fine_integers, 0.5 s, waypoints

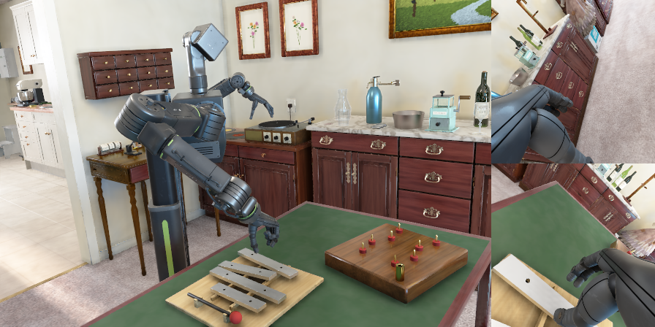R 191 -476 72, 0 0 -100, 80 60 0, 38, tips 13 14 105, 20 65 106, 5 65 105, -8 34 56, -18 33 50. L 319 453 282, 0 0 -100, -100 0 0, 81, tips 13 10 103, 18 -89 104, 3 -90 105, -11 -90 102, -24 -88 86. Base. Camera 87 -1487 568, 7 96 -25, 99 -9 -7
19074,-47580,7221,14108,28027,49,3815,1270,1423,10455,1963,6504,10560,516,6491,10513,-807,3398,5561,-1791,3278,5032,31921,45326,28208,22195,-22205,2,8060,1265,1036,10330,1773,-8905,10425,337,-8955,10525,-1054,-9011,10210,-2364,-8789,8573,0,0,0

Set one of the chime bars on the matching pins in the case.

19424,-48049,2924,14114,28026,42,3785,1284,1403,10456,1961,6524,10561,518,6431,10487,-813,3409,5490,-1735,3307,4979,31913,45318,28214,22196,-22205,1,8060,1265,1036,10330,1773,-8905,10425,337,-8955,10525,-1054,-9011,10210,-2364,-8789,8573,-4,-3,0
